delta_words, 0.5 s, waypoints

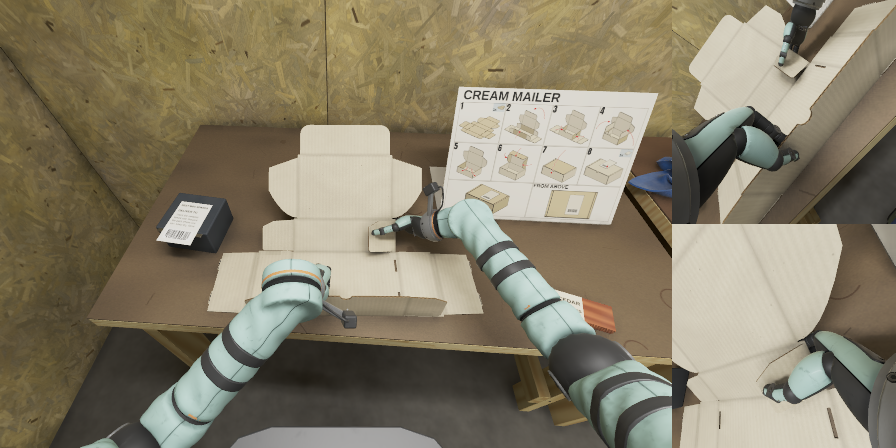R 93 569 445, -96 28 -10, 13 71 69, 32, tips 13 17 105, 17 61 105, 3 61 105. L -28 554 269, 1 100 -9, -16 -8 -98, 0, tips 14 -31 104, 18 -41 105, 5 -40 102. Base. Head 0 45. Camera 1392, 0 77 63, 100 0 0

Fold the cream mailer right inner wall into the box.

R right 51 up 1 near 2 tipaway 4 ccw 6 tipleft 1 close 3t500502500i500500500m500500500 L left 1 down 7 tipaway 0t503468482i497522487m500505497
